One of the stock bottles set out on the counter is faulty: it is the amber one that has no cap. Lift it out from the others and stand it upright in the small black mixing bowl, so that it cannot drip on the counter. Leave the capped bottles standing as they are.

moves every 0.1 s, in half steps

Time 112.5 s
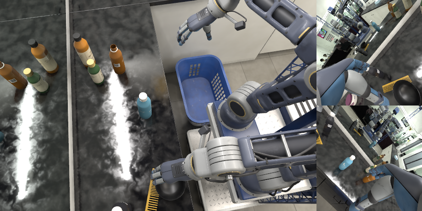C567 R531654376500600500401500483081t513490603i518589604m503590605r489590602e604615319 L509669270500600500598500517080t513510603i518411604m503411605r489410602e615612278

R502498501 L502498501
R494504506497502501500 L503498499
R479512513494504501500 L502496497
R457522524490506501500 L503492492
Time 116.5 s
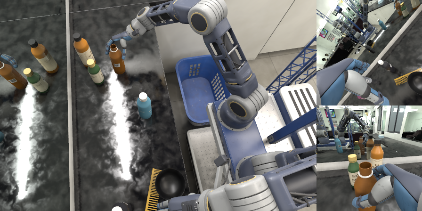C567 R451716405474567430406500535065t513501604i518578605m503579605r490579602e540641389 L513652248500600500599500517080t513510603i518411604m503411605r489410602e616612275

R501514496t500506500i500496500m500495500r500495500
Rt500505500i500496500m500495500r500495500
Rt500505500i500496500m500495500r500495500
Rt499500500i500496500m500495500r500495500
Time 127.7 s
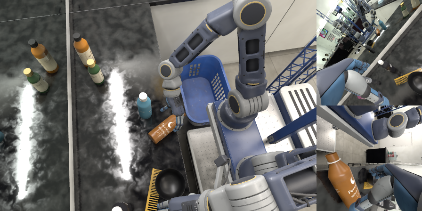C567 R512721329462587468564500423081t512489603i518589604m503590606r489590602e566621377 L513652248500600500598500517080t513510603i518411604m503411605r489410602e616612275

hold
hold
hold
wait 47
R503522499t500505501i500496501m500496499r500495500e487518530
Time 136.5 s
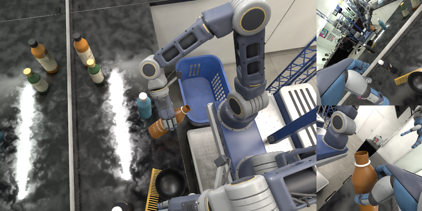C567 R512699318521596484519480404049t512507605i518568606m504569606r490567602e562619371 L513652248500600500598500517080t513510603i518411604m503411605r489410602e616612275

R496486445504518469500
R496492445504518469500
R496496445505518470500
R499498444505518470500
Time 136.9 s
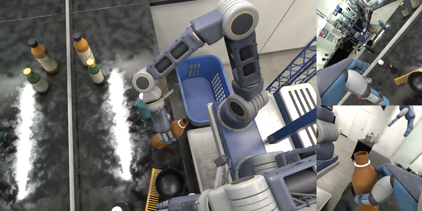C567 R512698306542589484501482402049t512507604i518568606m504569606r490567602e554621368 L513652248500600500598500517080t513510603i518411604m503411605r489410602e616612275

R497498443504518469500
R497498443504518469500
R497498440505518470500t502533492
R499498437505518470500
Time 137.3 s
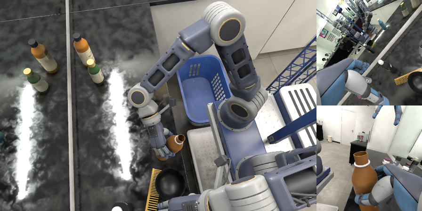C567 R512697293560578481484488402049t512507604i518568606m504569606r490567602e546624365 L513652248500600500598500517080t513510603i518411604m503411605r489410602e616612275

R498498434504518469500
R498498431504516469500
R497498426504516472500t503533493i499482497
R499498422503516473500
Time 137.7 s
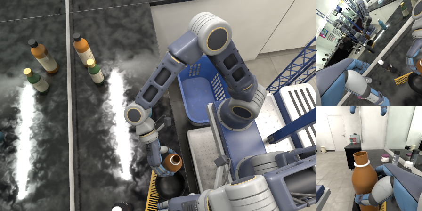C567 R511697277573563475470497405049t512507604i518568606m504569606r490567602e537628360 L513652248500600500598500517080t513510603i518411604m503411605r489410602e616612275

R500500423503514478500
R500502442503508488500
R500504464
R501502484
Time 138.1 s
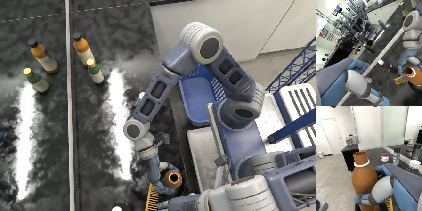C567 R511698266577558473466501406049t512507604i517568606m504569606r490567602e531631354 L513652248500600500599500517080t513510603i518411604m503411605r489410602e616612275

hold
hold
R502518501497500501500
R502542501
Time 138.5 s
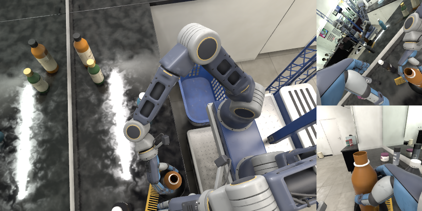C567 R511701266577557472466500406049t512507604i517568606m504569605r490567602e529633354 L513652247500600500598500517080t513510603i518411604m503411605r489410602e616612275

R501562503t504533493m500489497
R501572503499500502500
R500566500
R502552501
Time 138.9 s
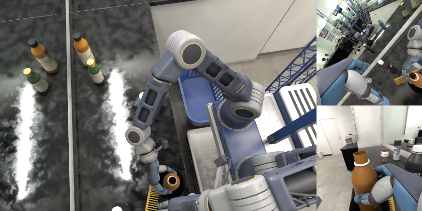C567 R511716266577557471466499406049t513507604i517568606m503569605r490566602e521641356 L513652248500600500599500517080t513510603i518411604m503411605r489410602e616612275

R502536501
R502522501
R502508501
hold
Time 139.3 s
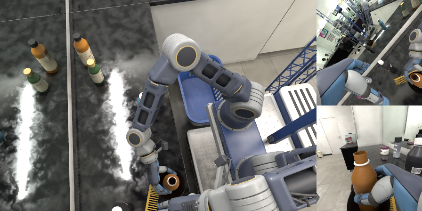C567 R511721266577558472466499406049t513507604i517568606m503568605r490566602e518645356 L513652248500600500598500517080t513510603i518411604m503411605r489410602e616612275

hold
R503498499t501517498i500491499m500495499r500498500
Rt501500500i500499500m500499500r500499500
Rt500498500i500502500m500502500r500502500
Rt500497500i500504500m500504500r500505500
Rt500492500i500511500m500511500r500510501
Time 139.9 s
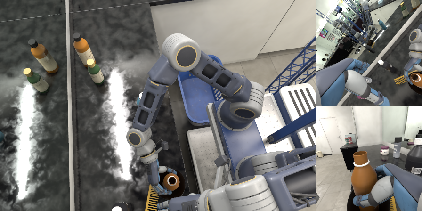C567 R511720266577558471466499406056t513502604i517571606m503572605r489570602e518645356 L513652248500600500598500517080t513510603i518411604m503411605r489410602e616612275

Rt500483498i500520498m500520500r500520500
Rt500484497r500516500
Rt500492498i500509498m500510499
Rt499500500i500502500r500505499
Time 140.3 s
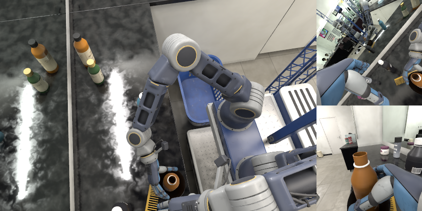C567 R511720266577558472466499406081t513487602i517589604m503590605r489587602e518645356 L513652248500600500598500517080t513510603i518411604m503411605r489410602e616612275

hold
Rt500502501
Rr500501500
hold
hold
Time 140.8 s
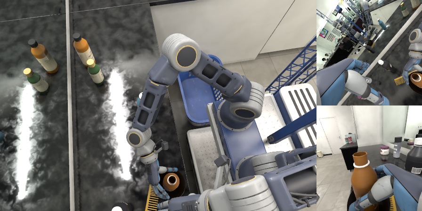C567 R511720266577558472466499406081t513489603i517589604m503590605r489590602e518645356 L513652248500600500598500517080t513510603i518411604m503411605r489410602e616612275

R496492502
R489482505
R482464509
R471444512
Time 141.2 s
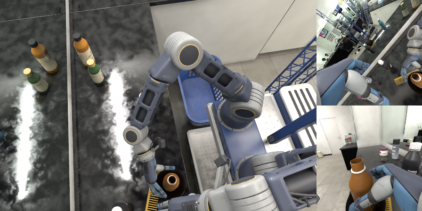C567 R508715267577558471466499406081t513489603i517589604m503590605r489590602e519643356 L513652248500600500598500517080t513510603i518411604m503411605r489410602e616612275

R461428515
R456418519
R456416519
R460420517
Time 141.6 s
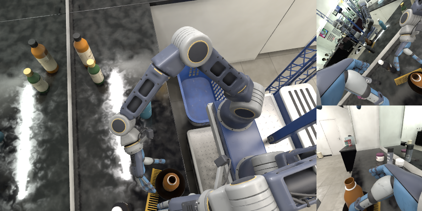C567 R498698271576558472466499406081t513489603i517589604m503590605r489590602e524637355 L513652248500600500598500517080t513510603i518411604m503411605r489410602e616612275

R468434512
R479454510
R489474505
hold
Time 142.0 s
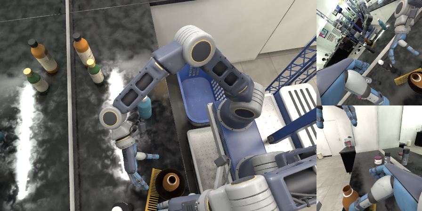C567 R493689272577558472466499406081t513489603i517589604m503590605r489590602e526635355 L513652248500600500598500517080t513510603i518411604m503411605r489410602e616612275

hold
hold
R502498501
hold
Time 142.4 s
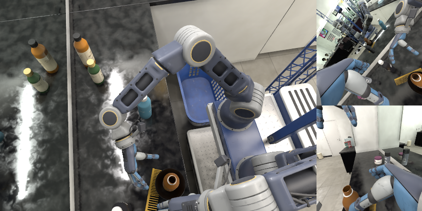C567 R493689272577558472466499406081t513489603i517589604m503590605r489590602e526635355 L513652248500600500599500517080t513510603i518411604m503411605r489410602e616612275

hold
hold
hold
hold
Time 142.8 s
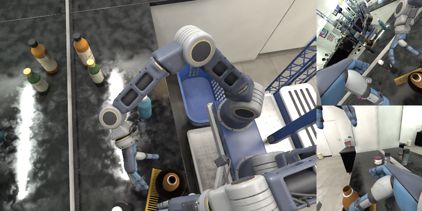C567 R493689272577558472466499406081t513489603i517589604m503590605r489590602e526635355 L513652248500600500598500517080t513510603i518411604m503411605r489410602e616612275

done
